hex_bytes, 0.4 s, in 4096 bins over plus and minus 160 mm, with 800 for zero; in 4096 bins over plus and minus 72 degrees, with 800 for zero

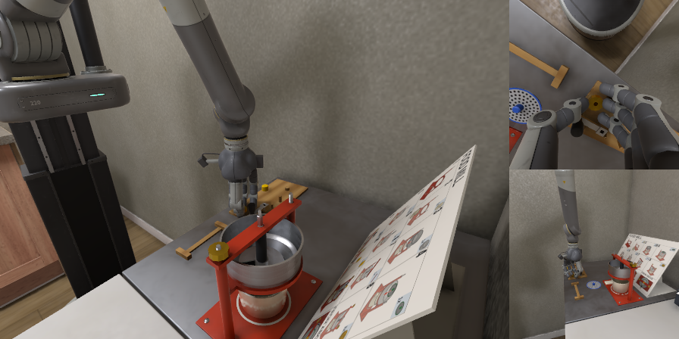R -55 395 644, 0 100 4, 12 -4 99, 22, tips 0 -21 175, 30 17 177, 0 25 178, -30 19 177. Base. Camera 426, -2 41 91, 100 5 0

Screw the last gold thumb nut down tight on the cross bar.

7F27EA7028008017F1F2E8007ED8128007FD80780081980D80080F80B800800800
